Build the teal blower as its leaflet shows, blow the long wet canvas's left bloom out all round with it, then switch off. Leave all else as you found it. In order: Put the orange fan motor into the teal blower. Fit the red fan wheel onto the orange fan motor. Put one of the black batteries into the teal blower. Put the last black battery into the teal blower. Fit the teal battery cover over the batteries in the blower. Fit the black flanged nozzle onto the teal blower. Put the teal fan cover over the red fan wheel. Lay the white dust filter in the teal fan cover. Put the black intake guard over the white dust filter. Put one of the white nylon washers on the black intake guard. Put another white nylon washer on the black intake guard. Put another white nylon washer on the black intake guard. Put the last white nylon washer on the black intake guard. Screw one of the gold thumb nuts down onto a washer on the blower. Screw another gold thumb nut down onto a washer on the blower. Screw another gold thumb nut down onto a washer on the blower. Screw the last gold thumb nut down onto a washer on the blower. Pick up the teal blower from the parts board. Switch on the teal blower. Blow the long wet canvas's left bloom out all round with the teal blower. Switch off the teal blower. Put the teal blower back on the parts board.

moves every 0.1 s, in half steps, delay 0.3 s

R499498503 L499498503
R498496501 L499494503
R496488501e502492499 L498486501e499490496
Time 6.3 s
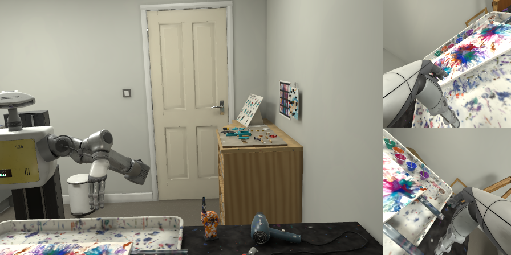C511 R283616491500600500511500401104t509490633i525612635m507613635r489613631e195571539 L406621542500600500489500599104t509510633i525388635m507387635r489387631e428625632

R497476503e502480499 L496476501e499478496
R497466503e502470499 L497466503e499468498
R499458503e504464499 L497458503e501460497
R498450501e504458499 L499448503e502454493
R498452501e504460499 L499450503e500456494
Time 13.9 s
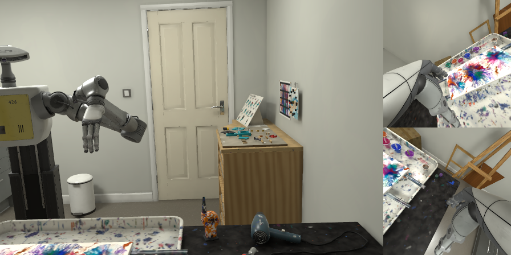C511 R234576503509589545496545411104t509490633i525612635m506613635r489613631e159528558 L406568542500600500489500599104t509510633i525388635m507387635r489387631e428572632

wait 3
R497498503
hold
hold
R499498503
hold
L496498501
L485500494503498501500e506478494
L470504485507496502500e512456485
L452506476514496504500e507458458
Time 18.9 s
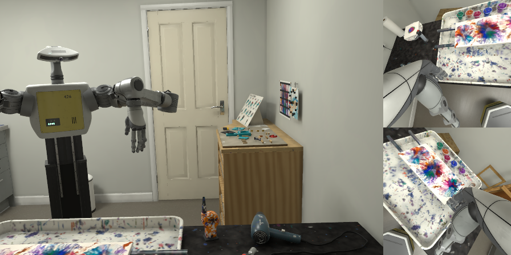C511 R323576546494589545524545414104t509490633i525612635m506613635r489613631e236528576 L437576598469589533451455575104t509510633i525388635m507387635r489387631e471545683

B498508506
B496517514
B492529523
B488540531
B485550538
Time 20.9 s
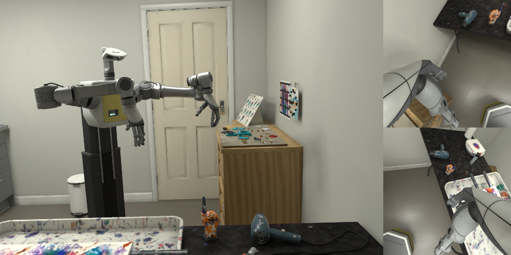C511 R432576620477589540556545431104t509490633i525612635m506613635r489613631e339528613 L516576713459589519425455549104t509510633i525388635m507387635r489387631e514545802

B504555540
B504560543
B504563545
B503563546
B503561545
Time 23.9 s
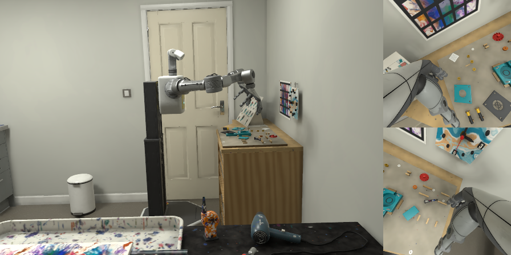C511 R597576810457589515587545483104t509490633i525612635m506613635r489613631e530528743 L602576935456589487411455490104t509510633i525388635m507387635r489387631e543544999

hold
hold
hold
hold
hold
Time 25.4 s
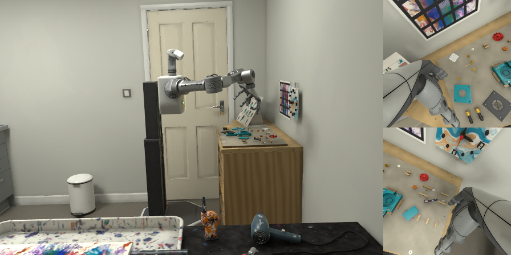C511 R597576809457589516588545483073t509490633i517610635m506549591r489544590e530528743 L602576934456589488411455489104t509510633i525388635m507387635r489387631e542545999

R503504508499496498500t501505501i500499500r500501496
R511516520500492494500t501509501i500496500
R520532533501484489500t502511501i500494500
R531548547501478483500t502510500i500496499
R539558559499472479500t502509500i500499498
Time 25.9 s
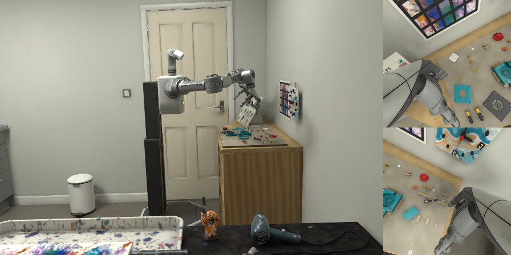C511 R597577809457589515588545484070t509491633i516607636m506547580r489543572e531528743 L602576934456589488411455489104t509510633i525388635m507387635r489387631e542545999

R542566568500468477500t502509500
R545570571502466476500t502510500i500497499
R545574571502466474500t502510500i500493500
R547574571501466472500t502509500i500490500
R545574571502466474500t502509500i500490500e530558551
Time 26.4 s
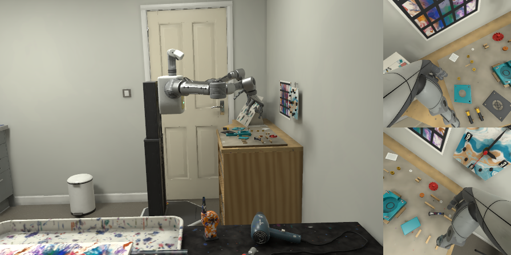C511 R609593824470595506595529508048t512508634i516598636m506547580r489543571e540542752 L602576934456589488411455489104t509510633i525388635m507387635r489387631e542545999

R544568567500468477500t501508500i500490500
R540562560500470477500t501507500i500490500
R531550548502476480500t501507500i500489500
R522538535501482485500t501507500i500489500
R513522521502490489500t501509500i500488500
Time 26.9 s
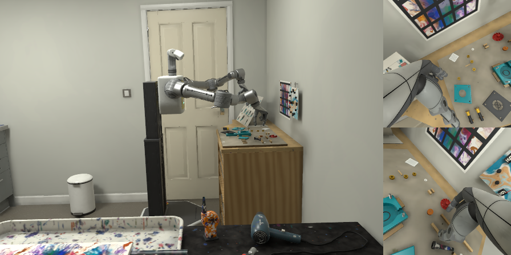C511 R623612843490600500592509538027t514522634i516584636m506547580r489543571e547557765 L602576934456589488411455489104t509510633i525388635m507387635r489387631e542545999

Rt501505500i500493499
R498500501t501503500i500494499
Ri500498500
Rt500509497i501489497m500500499r500500499
R497500499t500501500i500499500m500501500r500500501
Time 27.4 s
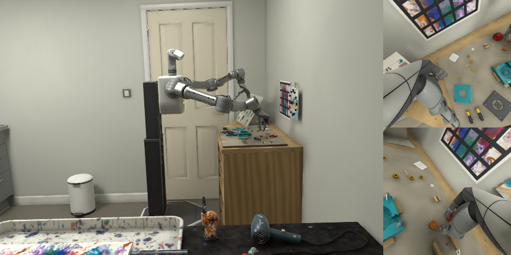C511 R628620850500600500588500548010t515532634i517569636m506547580r489543571e548562769 L602576934456589488411455489104t509510633i525388635m507387635r489387631e542544999

R496512501t500504499i500496499r500500501
R493526504t501514496i502487496m500500498r500500498
R493530504t500499501i500503501m500500501r500500499
R493526504i499506502r500500501
R495522504r500500501
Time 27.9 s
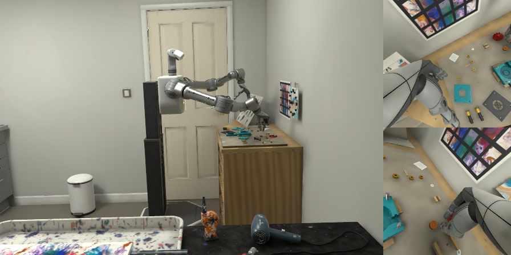C511 R628621850500600500588500548004t516536634i517564635m506547580r489543572e548563769 L602576934456589488411455489104t509510633i525388635m507387635r489387631e542545999

R496518501r500500501
R497514499
R497512499
R497508499
hold
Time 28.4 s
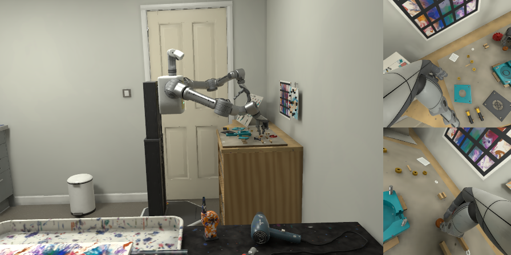C511 R627629851500600500588500548005t516535634i517565636m507547581r489543571e547568771 L602576934456589488411455489104t509510633i525388635m507387635r489387631e542545999

hold
hold
Rt501504500i501496500
Rt501506500i501495500
Rt501506500i500494500
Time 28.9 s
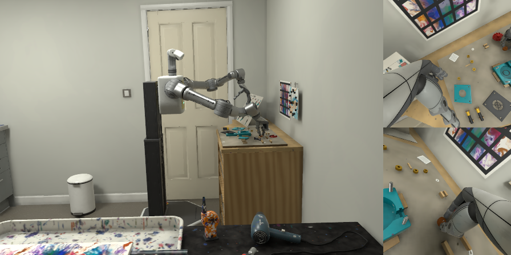C511 R627630851500600500588500548005t516535634i517565636m507547581r489543572e547569771 L602576934456589488411455489104t509510633i525388635m507387635r489387631e542545999

Rt501506500i500494500
Rt501505500i501494500
Rt500502499i500496499
Rt500506497i501493497m500500498r500500498
Rt501509496i501492496m500500496r500500497
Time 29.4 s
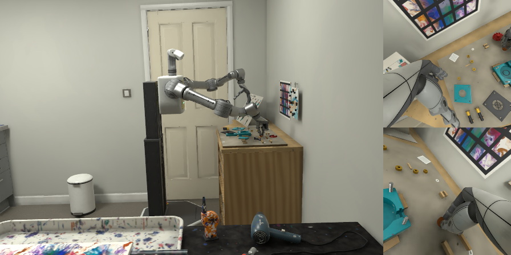C511 R627630851500600500588500548000t517540635i517560636m507547581r489543572e547569771 L602576934456589488411455489104t509510633i525388635m507387635r489387631e542545999

Rt501510497r500500497
Rt501510497m500500497r500500497
Rt501510497m500500497r500500497
Rt501509497m500500497r500500497
hold
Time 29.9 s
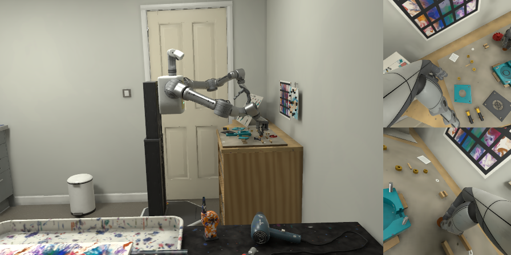C511 R627630851500600500588500548000t517540634i518558636m507547577r489543569e547569771 L602576934456589488411455489104t509510633i525388635m507387635r489387631e542545999

R497490499t501509497m500500497r500501497
R497472499
R497452499t501510497m500500497r500501497e511466496
R496438501t501510497m500500497r500501497
R487436506500496500500
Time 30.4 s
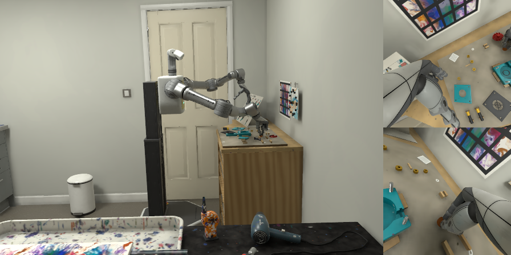C511 R627629851500600500588500548000t517540634i518559636m507548573r489544564e547568771 L602576934456589488411455489104t509510633i525388635m507387635r489387631e542545999

R474446515498490501500t501509497m500501497r500501498
R455464528500480500500
R433480544500470500500
R415492554501462502500
R408498559501460502500
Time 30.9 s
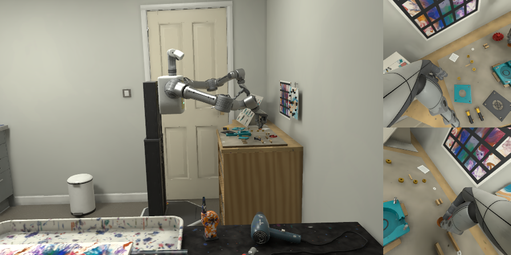C511 R624616853500600500586500551000t517540634i518559636m507548569r489545561e548560768 L602576934456589488411455489104t509510633i525388635m507387635r489387631e542545999

R417506554501464502500
R438516540501472502500
R460528524501482502500
R479542512e499520509
R491548503
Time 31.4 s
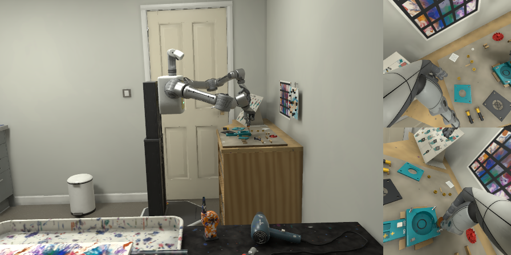C511 R602614868500600500563500577000t517540634i518559636m507549568r489546560e548560768 L602576934456589488411455489104t509510633i525388635m507387635r489387631e542545999

R496546499
R497534497
R497514499
hold
hold
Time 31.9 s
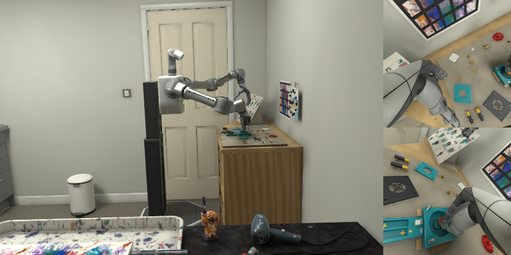C511 R598626870499600500559501581000t517540634i518559636m507549568r489546560e547566769 L602576934456589488411455489104t509510633i525388635m507387635r489387631e542545999

R497498499
hold
R497500499
R499504498
R500508500501500497500
R500508500
R497506499
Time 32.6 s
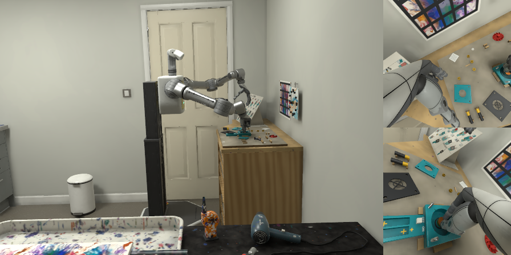C511 R598627871500600500559500581000t517540634i518559636m507549568r489546560e547567770 L602576934456589488411455489104t509510633i525388635m507387635r489387631e542544999

R497504499
R497504499
R497506499
R497510499
R497512497
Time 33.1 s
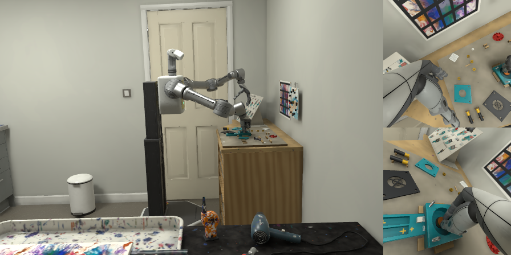C511 R598629871501600500559499581000t517540634i518559635m507549568r489546560e546569770 L602576934456589488411455489104t509510633i525388635m507387635r489387631e542544999

R497512497
hold
hold
hold
R495504498t501509497i501493497r500501501
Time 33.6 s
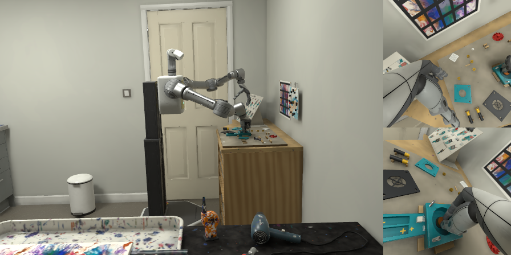C511 R598629871501600501559499581000t517540634i518558635m507549568r489546560e546569770 L601576934456589488411455489104t509510633i525388635m507387635r489387631e542545999

R495498498t500504499i500498499m500498503r500499504
R497496499t500498500i500504500m500499509r500499506
Rt499496500i499506500m500499510r500496508
Rt499495500i499507500r500498507
R496496499i499504500m500499504r500499505
R497488499t500499500m500500502
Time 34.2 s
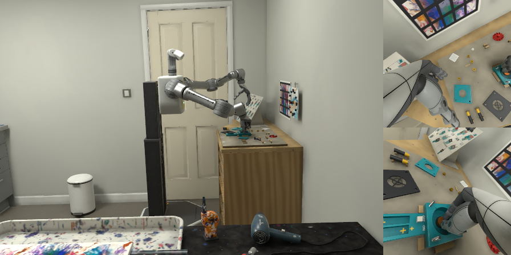C511 R598629871501600500559499581000t517540634i518560635m507547574r489545565e546569770 L602576934456589488411455489104t509510633i525388635m507387635r489387631e542545999

R497480499
R497476499
R497478499
R497486499
R497494499
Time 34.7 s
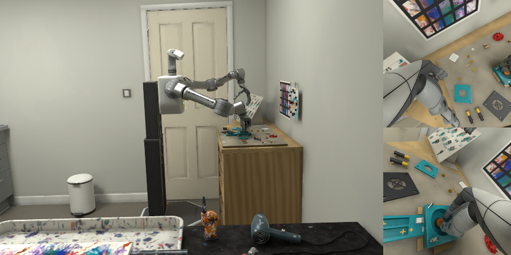C511 R598627871501600500559499581004t516536634i517565635m507547580r489543571e546568769 L602576934456589488411455489104t509510633i525388635m507387635r489387631e542544999

hold
hold
R499476498t500499500i500501500
R501456497
R519456487
R543464477498502501500
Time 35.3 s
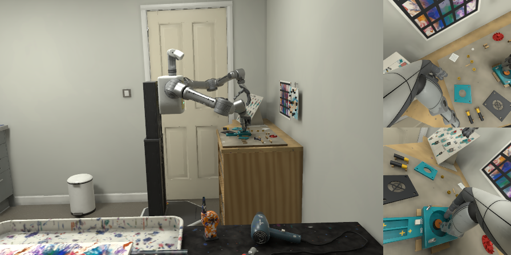C511 R598624871501600500559499581004t516536634i517565635m507547580r489543571e547566769 L602576934456589488411455489104t509510633i525388635m507387635r489387631e542544999

R573478465498504501500
R596492453500504500500e517466511
R607498447502506499500
R608496446500506500500
R608496446499506498500
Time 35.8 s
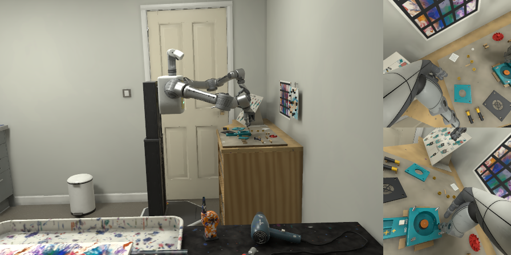C511 R608615866500600499560500580005t516535634i517566635m507547580r489543571e549557769 L602576934456589488411455489104t509510633i525388635m507387635r489387631e542544999

R605496447499506498500
R590502455499506498500
R574506464499504498500
R543520477
R513532489
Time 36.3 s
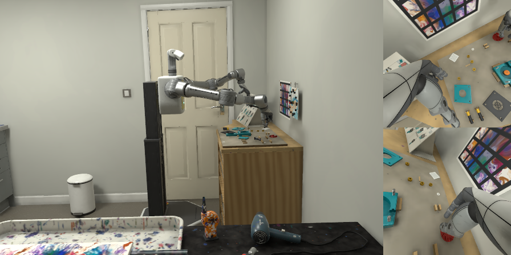C511 R638615852499600500564500577005t516535634i517566635m507547580r489543571e555552776 L602576934456589488411455489104t509510633i525388635m507387635r489387631e542545999

R499524496
hold
R496498499
hold
hold
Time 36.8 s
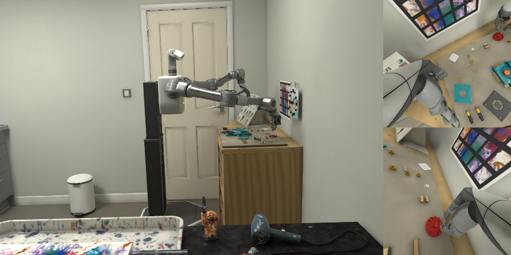C511 R649620847499600500565500576005t516535634i517566635m507547580r489543571e557555784 L602576934456589488411455489104t509510633i525388635m507387635r489387631e542545999

hold
R496512499
R496528499e501512516
R496530499
R496526499
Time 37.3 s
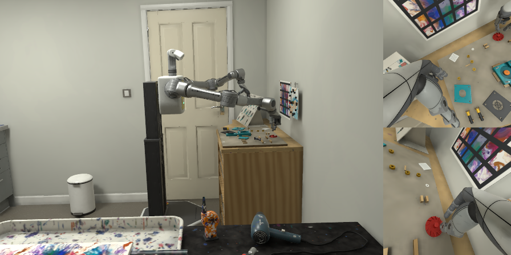C511 R649622847500600500565500576005t516535634i517566635m507547580r489543571e557556784 L602576934456589488411455489104t509510633i525388635m507387635r489387631e542545999

R496522499
R497516499
R497514499
R496512499
R496506499
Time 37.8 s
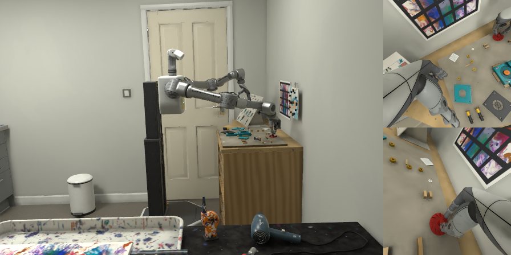C511 R649629847500600500565500576005t516535634i517566635m507547580r489543571e557559786 L602576934456589488411455489104t509510633i525388635m507387635r489387631e542544999

hold
Ri500502501
Rt500499500i499503501
Ri500502501
Ri500498500
Ri500497501
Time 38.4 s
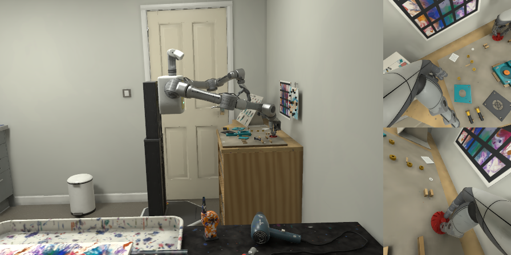C511 R649630847500600500565500576004t516536634i517565635m507547580r489543571e557560787 L602576934456589488411455489104t509510633i525388635m507387635r489387631e542544999

Ri500496500
Ri501495500
Rt500503499i501496498
Rt501510497i502491496m500500497r500501498
Rt502517495i502486494r500500497
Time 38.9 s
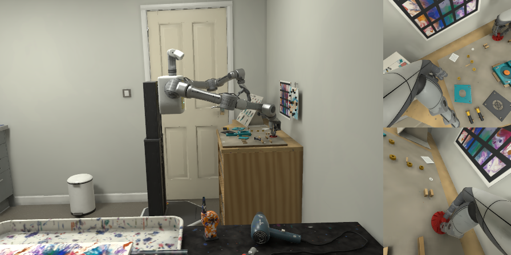C511 R649631847500600500565500576003t516536634i517562636m507547580r489543571e557560787 L602576934456589488411455489104t509510633i525388635m507387635r489387631e542544999

Rt501512497i501491497m500500496r500500497
Rt500506499i500495499m500500497r500500497
Rt500505499m500500497r500500497
Rt500505499i501494498m500500497r500500497
Rt500506498m500500497r500501497
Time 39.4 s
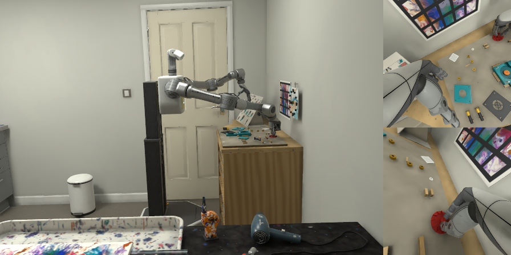C511 R649631847500600500565500576000t516537633i517561635m507547576r489543568e557560787 L602576934456589488411455489104t509510633i525388635m507387635r489387631e542544999

hold
Rt500506498m500500497r500501497
hold
Rt500506498i501495498m500500497r500501498
hold
hold
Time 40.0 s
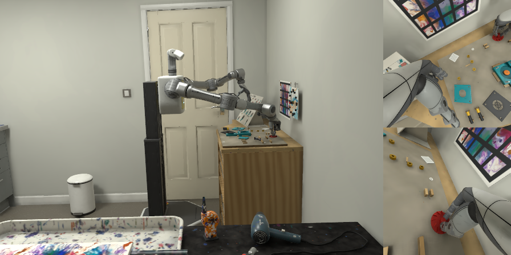C511 R649631847500600500565500576001t516537634i517561635m507548572r489545563e557560787 L602576934456589488411455489104t509510633i525388635m507387635r489387631e542544999

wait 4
R496478499
R496456499
R494440500
R487434500
R473444509
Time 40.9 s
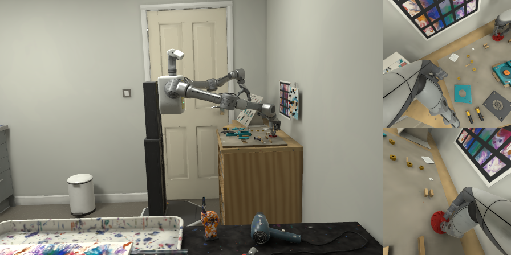C511 R649628847500600500566500576001t516537633i518561635m507548569r489546561e557558786 L602576934456589488411455489104t509510633i525388635m507387635r489387631e542544999

R457458517t501507498i501494498m500501499r500501500e495474474
R430478530t501509498i501492498r500501499
R405490543t501510497i501490497
R393498547t501511497i502488496
R390500548t501513496i502486495
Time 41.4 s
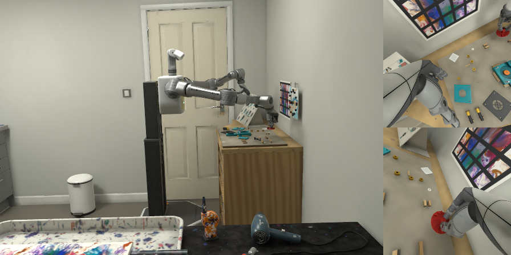C511 R642614850500600499566500575002t516537633i518561635m507548569r489546561e555550776 L602576934456589488411455489104t509510633i525388635m507387635r489387631e542545999

R390500548t501514495i502485494
R392502549t501514495
R405504543t502515495i503484494
R419508536t501515495
R447524524t502515495m500500499
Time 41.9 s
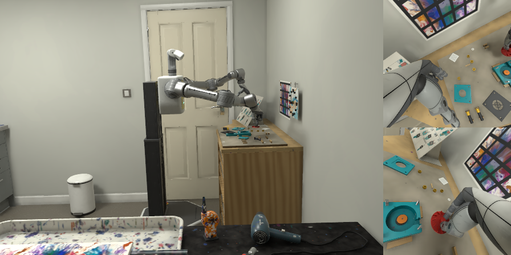C511 R616614862501600500566500575001t517538633i517561635m507549568r489547560e550554769 L602576934456589488411455489104t509510633i525388635m507387635r489387631e542545999

R472538512t501515495e497526510
R487544505t501512496i502487495
R494542500t501507498i501492497
R497526497t500506499i500494498
Rm500500501
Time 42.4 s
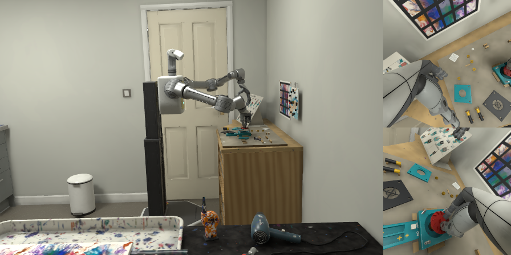C511 R598620870500600500566500576000t517538633i518560635m507549567r489547560e548564769 L602576934456589488411455489104t509510633i525388635m507387635r489387631e542544999

hold
Rt501507498
hold
R500506500
R502514499499500498500
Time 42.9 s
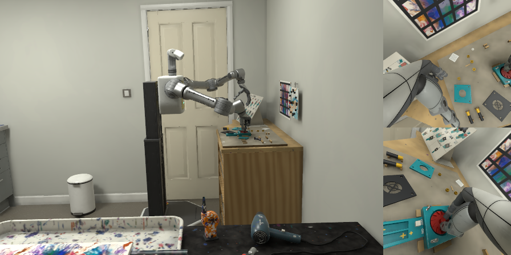C511 R598625870500600500565500576001t516537634i517561635m507549568r489547560e547566769 L602576934456589488411455489104t509510633i525388635m507387635r489387631e542544999

R502520499
R498524501t501508498i501493498
R497516499t501506498i501494498
R497518499t501509498i501493498
Rt501510497i501491497
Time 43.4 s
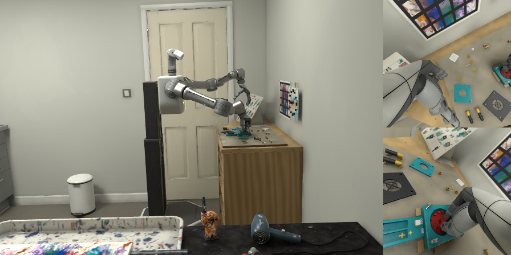C511 R598628870501600499565500576001t516537634i517561635m507549568r489547560e547568770 L602576934456589488411455489104t509510633i525388635m507387635r489387631e542544999

Rt501511497i502489496
Rt501513496i502487495
Rt501515495i502486494
R499512498t501512497i502489496
R497504499t500504499i500496499
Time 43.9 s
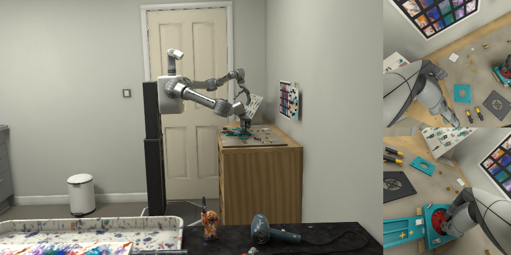C511 R598628871501600499565500576001t516537634i517560635m507549568r489547560e547568771 L601576934456589488411455489104t509510633i525388635m507387635r489387631e543545999

R497498499t500499500i500501500
R497496499i500501500
R497496499t500499500i500501500
R497486497t500499500i500501500
R497478497t500498500i500502500
